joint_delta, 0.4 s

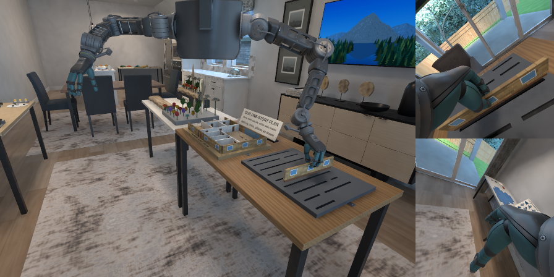R joints 78 110 -97 128 -116 39 -151, 391 -472 1207, 0 0 -100, 100 -1 0, 96, tips 15 -12 123, 21 106 124, 4 106 125, -13 107 122. L joints -21 74 -37 100 -13 -42 118, 318 528 911, 5 4 -100, -80 -59 -6, 3, tips 16 -35 124, 25 -53 125, 8 -53 125, -10 -41 58. Torso joints 618. Base. Camera 1232 195 1366, -92 -14 -37, -16 99 2

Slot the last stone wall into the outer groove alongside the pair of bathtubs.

R500501500500500500499500t500500500 L453592512676518393533497t501483494i497509496m498509495r500499499 B500500500
